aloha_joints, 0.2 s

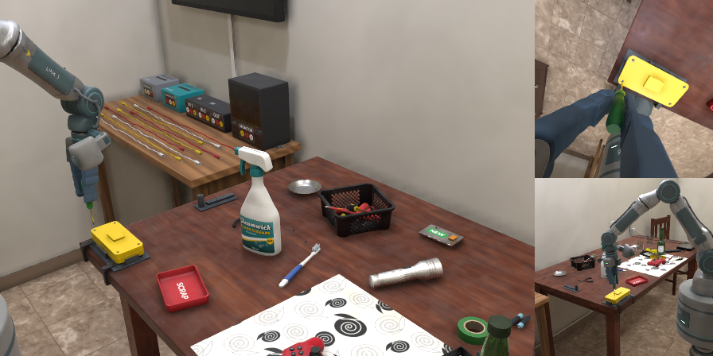R joints 21 28 107 4 52 -164, 497 -165 142, -9 9 -99, -63 -78 -1, 17. Torso joints 109. Base. Camera -770 -752 780, 90 9 -42, 8 -100 -5
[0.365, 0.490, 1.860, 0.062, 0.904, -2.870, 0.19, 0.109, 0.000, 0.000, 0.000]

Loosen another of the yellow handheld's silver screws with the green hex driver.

[0.384, 0.472, 1.872, 0.088, 0.902, -2.714, 0.01, 0.109, 0.000, 0.000, 0.000]
